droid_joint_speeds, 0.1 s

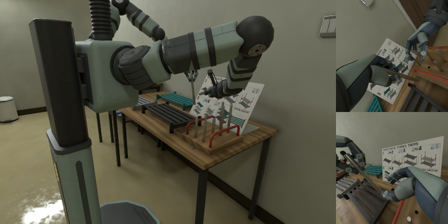R joints 123 51 24 115 -23 -3 -12, 497 -101 934, -10 91 -41, 100 9 -4, 28, tips 13 19 105, 20 60 105, 6 60 105, -8 34 55. L joints 150 6 37 115 13 5 -11, 496 -18 991, 10 -14 -99, -86 48 -15, 5, tips 13 -29 104, 21 -48 105, 6 -46 105, -8 -35 47. Torso joints 659. Base. Camera -214 -678 1147, 60 73 -33, 77 -64 1

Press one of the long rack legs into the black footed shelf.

[0.26, -0.36, -0.08, -0.02, 0.46, 0.06, 0.01, 0.64, 0.000, 0.000, 0.000, 0.000, 0.000, 0.000, 0.000, 0.000, 0.000, 0.000, 0.000, 0.000, 0.04, 0.27, -0.21, 0.10, -0.12, -0.03, -0.28, 1.00, 0.000, 0.000, 0.000, 0.000, 0.000, 0.000, 0.000, 0.000, 0.000, 0.000, 0.000, 0.000, 0.000, 0.000, 0.000, 0.00]
